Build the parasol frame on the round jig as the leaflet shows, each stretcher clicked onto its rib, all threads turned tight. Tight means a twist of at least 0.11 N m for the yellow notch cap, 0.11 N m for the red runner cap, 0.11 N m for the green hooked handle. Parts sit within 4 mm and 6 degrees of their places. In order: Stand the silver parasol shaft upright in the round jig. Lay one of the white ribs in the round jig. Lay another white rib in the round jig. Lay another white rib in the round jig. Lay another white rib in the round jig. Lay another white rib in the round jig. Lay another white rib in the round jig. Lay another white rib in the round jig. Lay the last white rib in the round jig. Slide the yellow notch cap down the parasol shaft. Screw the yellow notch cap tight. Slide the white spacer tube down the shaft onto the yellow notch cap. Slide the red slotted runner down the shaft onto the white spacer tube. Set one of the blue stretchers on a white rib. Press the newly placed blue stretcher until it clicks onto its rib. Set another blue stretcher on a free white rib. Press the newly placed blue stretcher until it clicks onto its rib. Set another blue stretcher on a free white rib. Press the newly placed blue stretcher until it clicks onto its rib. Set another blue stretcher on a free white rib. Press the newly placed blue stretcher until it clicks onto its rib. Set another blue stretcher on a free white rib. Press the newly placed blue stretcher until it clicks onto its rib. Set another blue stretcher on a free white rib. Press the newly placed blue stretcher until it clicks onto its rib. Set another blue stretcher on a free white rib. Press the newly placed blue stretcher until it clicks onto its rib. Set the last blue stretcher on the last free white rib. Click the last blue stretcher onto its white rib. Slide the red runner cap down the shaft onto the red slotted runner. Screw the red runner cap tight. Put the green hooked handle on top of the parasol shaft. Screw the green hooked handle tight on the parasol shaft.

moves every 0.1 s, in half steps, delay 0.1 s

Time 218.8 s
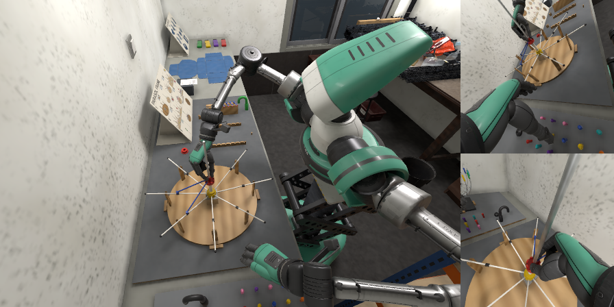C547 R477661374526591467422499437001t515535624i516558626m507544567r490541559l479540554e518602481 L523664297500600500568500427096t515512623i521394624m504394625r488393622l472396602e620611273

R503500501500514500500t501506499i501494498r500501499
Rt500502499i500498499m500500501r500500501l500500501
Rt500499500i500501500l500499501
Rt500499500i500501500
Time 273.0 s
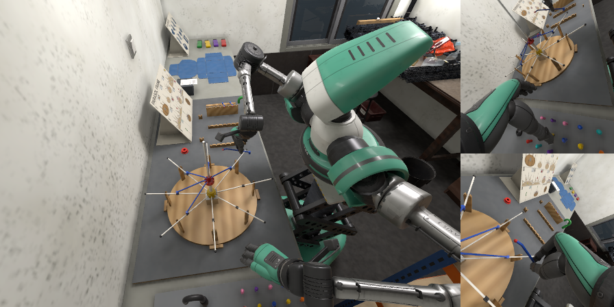C547 R506657400511599499466505594000t515537625i517551625m507544568r490541561l478540555e515592458 L523664297500600500568500427096t515512623i521394624m504394625r488393622l472396602e620610273

R467550397509532501500
R465546426504526500500
R475530458501516502500
hold
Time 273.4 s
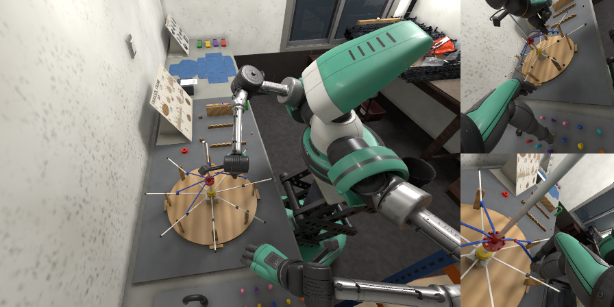C547 R500667378512599506489495599000t515537625i517551625m507544568r490541561l478540555e513601429 L523664297500600500568500427096t515512623i521394624m504394625r488393622l472396602e620610273

R497502499
hold
hold
hold
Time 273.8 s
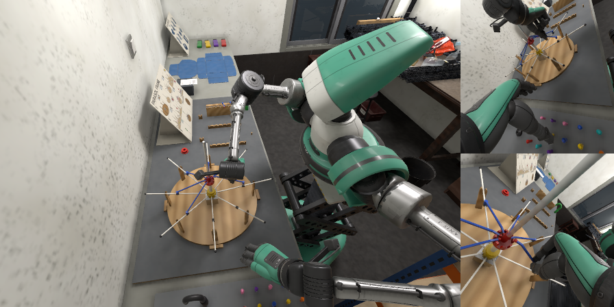C547 R499668376511599505492496600000t515537625i517551625m507544568r490541561l478540555e513603427 L523664297500600500568500427096t515512623i521394624m504394625r488393622l472396602e620610273

R498502501501502497500
R498506501503504497500
R498510501504506494500e502504484
R498510501506506493500e506500483
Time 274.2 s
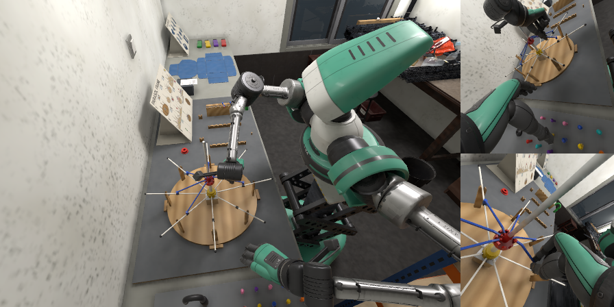C547 R498669377513599506494494600000t515537625i517551625m507544568r490541561l478540555e513604426 L523664297500600500568500427096t515512623i521394624m504394625r488393622l472396602e620610273

R498510501504504494500e504502488
R498512501502502495500e500508489
R498510501e500506494
R499508503501500497500
